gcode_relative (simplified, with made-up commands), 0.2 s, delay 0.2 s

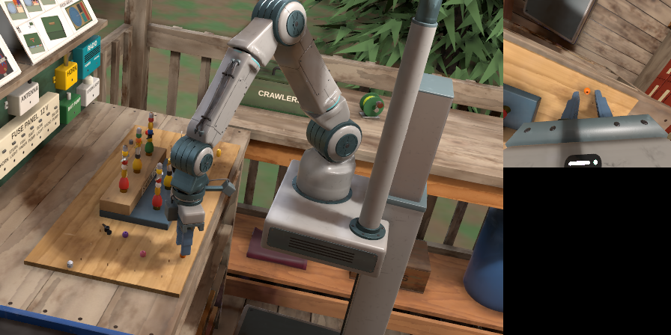R 313 399 47, -1 0 -100, -58 82 0, 29. Base. Camera 0 1448 865, 16 -86 -48, -96 -25 14

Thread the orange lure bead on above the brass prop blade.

G91 G1 X-0.2 Y-0.1 Z-7.3
